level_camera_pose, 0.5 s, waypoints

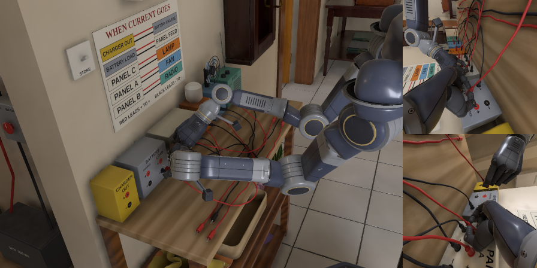R -119 700 1032, -51 82 27, -47 0 -89, 1, tips 18 35 107, 18 57 108, 6 45 62, -10 43 55, -22 42 50. L -147 669 891, -67 63 39, -51 0 -86, 1, tips 18 -35 107, 19 -58 108, 6 -45 62, -11 -44 55, -22 -42 50. Base. Camera 757, -4 52 85, 100 7 0
R470675508449582527453500411001t500500500i500500500m500500500r500500500l500500500 L463667473433563539449500414001t500500500i500500500m500500500r500500500l500500500 B500500500

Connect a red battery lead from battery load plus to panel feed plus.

R470673509447580528454500411000t503520487i504482487l500500501 L463667473433563539449500414000t501490495i502510494
